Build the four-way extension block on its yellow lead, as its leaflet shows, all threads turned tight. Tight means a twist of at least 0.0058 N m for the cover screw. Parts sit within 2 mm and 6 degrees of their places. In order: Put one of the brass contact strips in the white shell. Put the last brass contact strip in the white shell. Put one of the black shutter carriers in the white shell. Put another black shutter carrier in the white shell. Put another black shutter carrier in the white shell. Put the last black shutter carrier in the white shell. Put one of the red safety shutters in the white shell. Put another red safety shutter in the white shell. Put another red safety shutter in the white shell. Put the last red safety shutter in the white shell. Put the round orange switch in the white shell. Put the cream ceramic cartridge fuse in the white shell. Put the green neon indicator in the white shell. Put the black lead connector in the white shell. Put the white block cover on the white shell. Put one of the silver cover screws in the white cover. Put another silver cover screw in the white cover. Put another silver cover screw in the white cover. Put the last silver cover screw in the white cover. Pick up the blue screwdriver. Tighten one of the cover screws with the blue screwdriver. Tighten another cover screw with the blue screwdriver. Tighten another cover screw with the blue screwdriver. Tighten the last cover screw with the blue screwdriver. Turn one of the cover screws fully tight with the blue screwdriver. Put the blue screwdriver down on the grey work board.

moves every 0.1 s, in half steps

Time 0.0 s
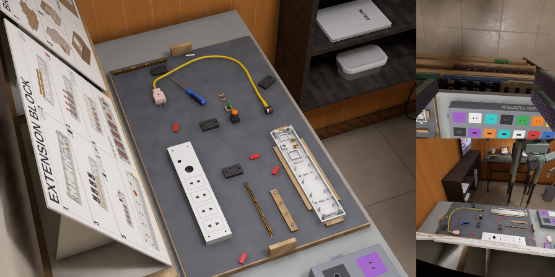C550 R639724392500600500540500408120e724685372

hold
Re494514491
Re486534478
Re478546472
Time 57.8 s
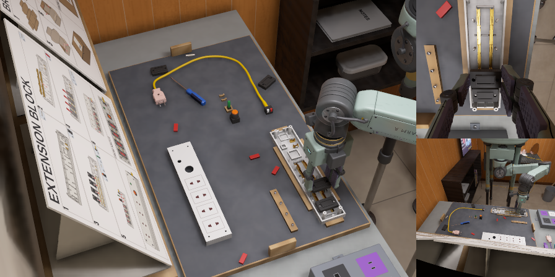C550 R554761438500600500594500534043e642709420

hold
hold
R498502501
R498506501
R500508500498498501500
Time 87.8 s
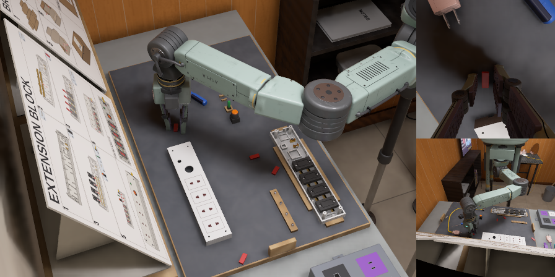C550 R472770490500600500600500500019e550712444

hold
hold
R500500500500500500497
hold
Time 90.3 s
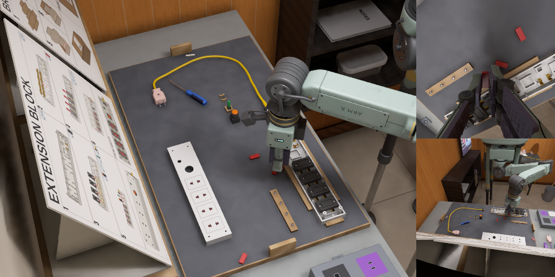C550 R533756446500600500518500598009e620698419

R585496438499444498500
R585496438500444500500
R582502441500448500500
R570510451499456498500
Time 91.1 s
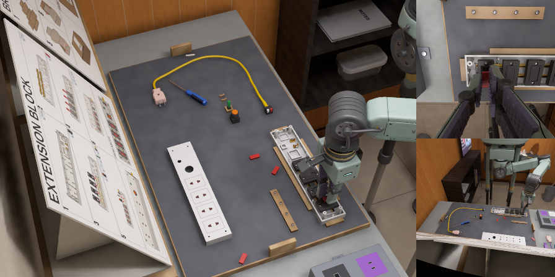C550 R557760429500600500465500594009e647699424

R500500500500500500500
hold
R500500500501500502500
R500508500504500507500
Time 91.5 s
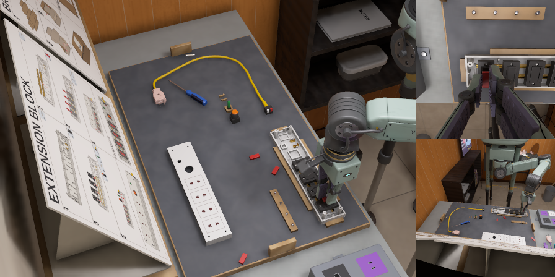C550 R557760429500600500465500594009e648699424

R500514500509500510500
R502516499509500510500
R500514500507500508500
R500510500
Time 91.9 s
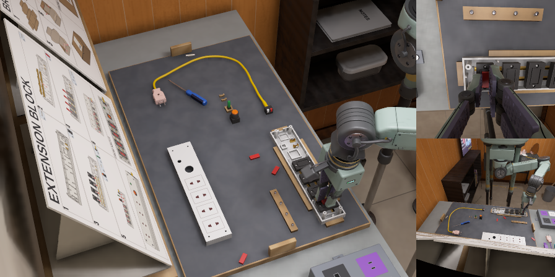C550 R557763429493600506465492593009e652705424

R500506500
R502502499
hold
R502502499497500499500
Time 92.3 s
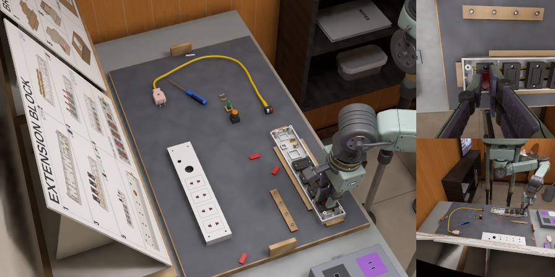C550 R557764428493600506465492593009e652705425

R502502499496500495500
R501502502492500490500
R499502503489500487500
R496502501492500490500
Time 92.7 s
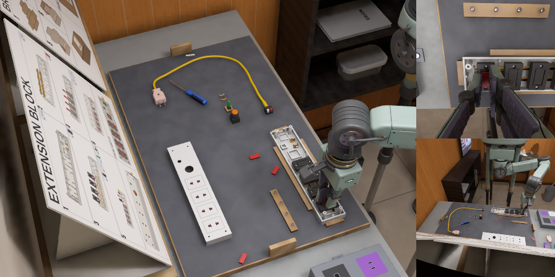C550 R558764429499600501465498594009e649702424

R498502501
R500502500500500500500
hold
hold
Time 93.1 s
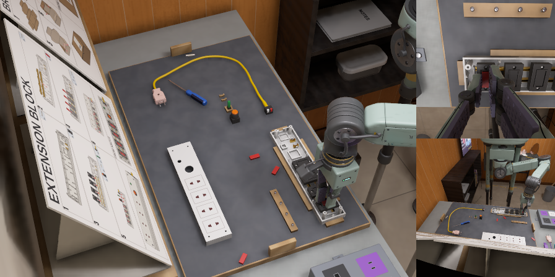C550 R557764429500600500465500594009e647701424

R500502500500500500505
R500500500
hold
hold
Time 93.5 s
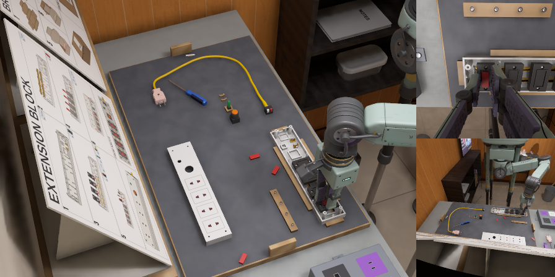C550 R557764429501600500465500594014e647701424

hold
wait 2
R497482499
R490466495500496500500
R463466477500482500500
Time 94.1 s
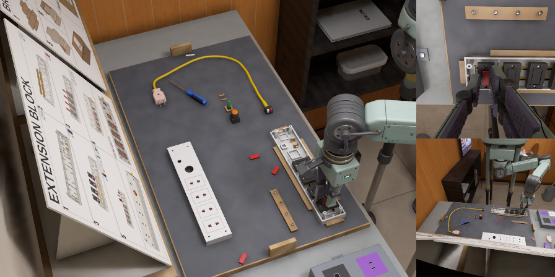C550 R556761428500600500464500593014e647699424

R433480457500468500506
R413492442500460500500
R405498437500456500500
R405500437498454501500
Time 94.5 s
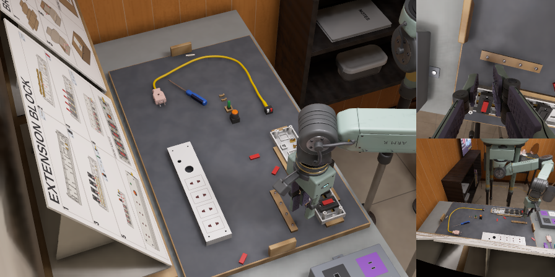C550 R540758418501600501441500581020e630697420

R403502437498454501504
R405502437498456501500
R405504437498456501500
R413514442496458501500
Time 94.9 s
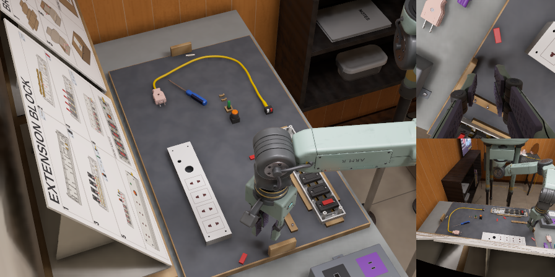C550 R520758405501600501418500558024e609697419

R425524451497464503500
R454536469497478503500
R483540487
R499528496498498501500
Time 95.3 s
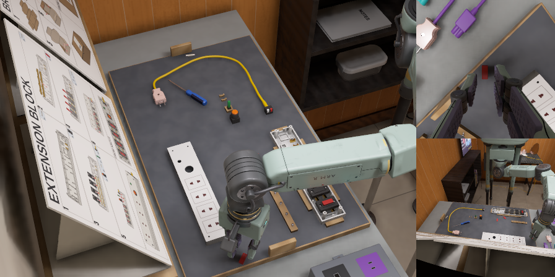C550 R510765398500600500410500543024e598702419

hold
hold
hold
R500508500
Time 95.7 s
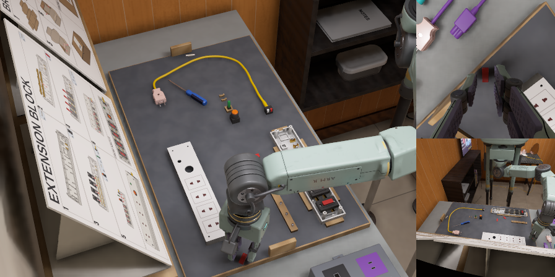C550 R510766398500600500410500543024e598702419

R500516500500498500500
R500522500
R500520500
hold
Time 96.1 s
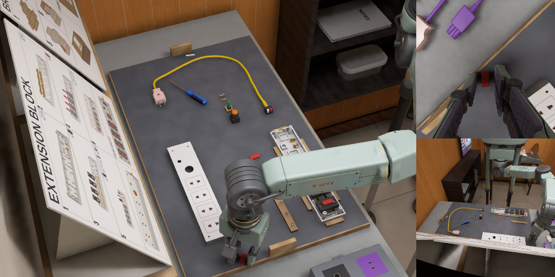C550 R510770398500600500409500542024e598704419

hold
hold
R500500500500500500483
hold
hold
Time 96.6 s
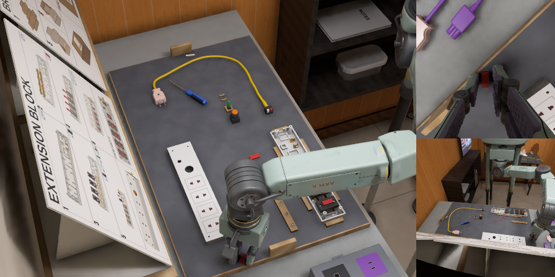C550 R510770398500600500409500542016e598704419

hold
hold
hold
hold
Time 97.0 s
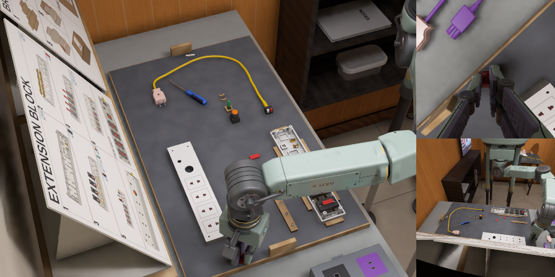C550 R510770398500600500409500542009e598704419

R500500500500500500497
hold
hold
hold
hold
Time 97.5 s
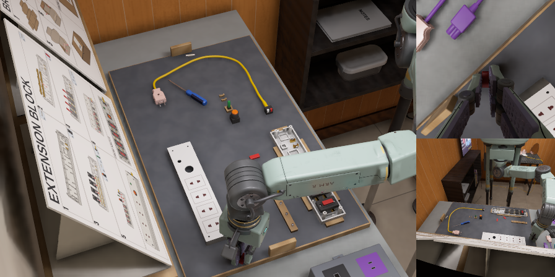C550 R510770398500600500409500542009e598704419

R500484500
R503464501
R512442511500506500500
R527436525500514500500e534472501
